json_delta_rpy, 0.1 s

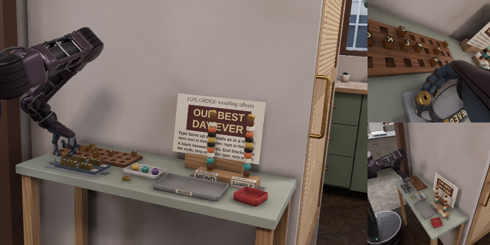R 394 -14 34, -1 0 -100, 75 -66 0, 27, tips 12 19 104, 19 59 105, 6 59 105, -8 34 56, -18 33 50. Base. Camera -600 -1058 462, 84 49 -21, 51 -86 5

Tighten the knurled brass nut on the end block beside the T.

{"arm": {"rotation": {"roll": -0.5, "pitch": 0.2, "yaw": 12.2}, "grip": 0.33}}
